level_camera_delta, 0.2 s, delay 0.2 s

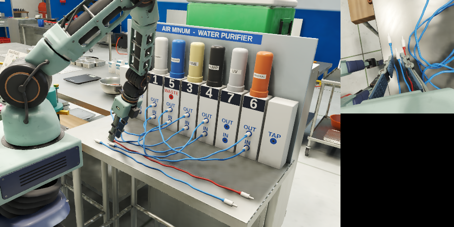R -194 501 1050, -34 91 24, 57 0 82, 22. Base. Camera 563, 2 36 93, 100 -5 0

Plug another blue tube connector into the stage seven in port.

R497530503501498500494 B500500500
